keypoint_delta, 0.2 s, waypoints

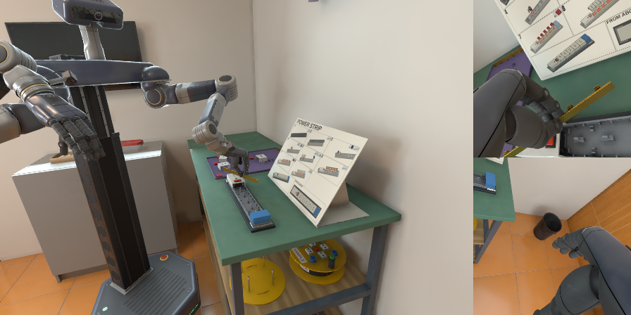R -378 141 519, 0 100 0, 94 0 -35, 96, tips 15 -12 123, 21 106 124, 4 106 125, -13 107 122, -28 104 102. L -2 361 848, 9 99 9, -79 13 -60, 0, tips 15 -41 124, 23 -52 125, 5 -52 125, -10 -43 56, -22 -42 51. Base. Camera 454, -2 33 95, 100 6 0

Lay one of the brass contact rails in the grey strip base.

Rt500500500 L501506455502500499505500494t505464479i496519491m499518489r500501501l501500500 B500500500
